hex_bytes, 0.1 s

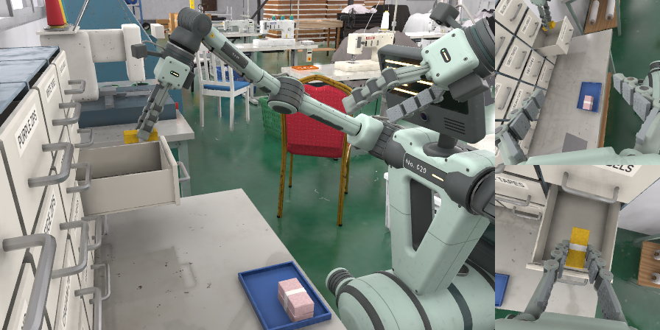R -225 255 819, -47 87 -16, -33 0 94, 30. L 183 161 582, -64 61 46, 72 29 63, 116. Camera 519, 0 39 92, 100 1 0

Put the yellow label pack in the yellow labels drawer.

7E77FD888800800800D20800800800800800800000
